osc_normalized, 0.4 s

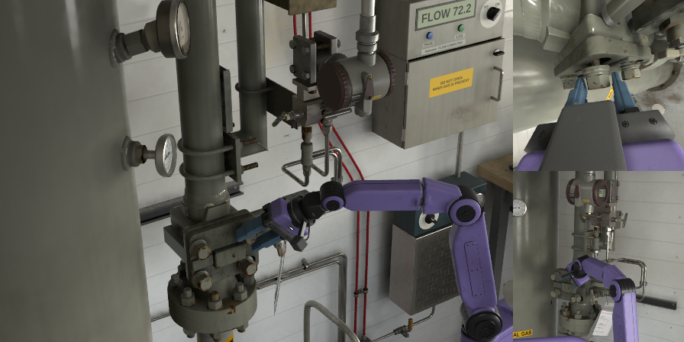R 581 194 1313, 83 3 -56, -48 -49 -73, 43. Camera 150 1709 2285, 23 -86 -46, -97 -25 -3

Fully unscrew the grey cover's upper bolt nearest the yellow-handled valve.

[0.005, 0.002, 0.000, 0.269, -0.277, -0.011, 0.08]
